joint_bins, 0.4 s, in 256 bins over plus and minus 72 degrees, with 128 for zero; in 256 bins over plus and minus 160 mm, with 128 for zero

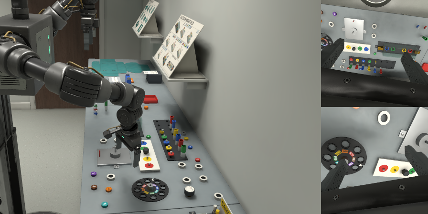R joints 89 44 -110 101 -59 3 111, 499 -273 139, -2 22 -97, -58 79 19, 110. L joints 138 12 -85 125 -69 46 -146, 312 52 503, 0 0 -100, 0 100 0, 110. Torso joints 884. Base. Camera 496 -1355 808, 10 92 -39, 99 -8 7

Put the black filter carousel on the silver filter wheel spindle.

139 119 114 125 123 126 123 255 128 128 128 128 128 128 128 255 129 128 128 128
